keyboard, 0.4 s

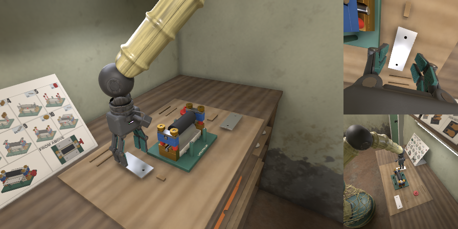R -147 395 486, 0 100 0, -65 1 -76, 68. Base. Camera 464, -3 48 87, 100 5 0

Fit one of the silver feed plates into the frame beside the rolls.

> f10
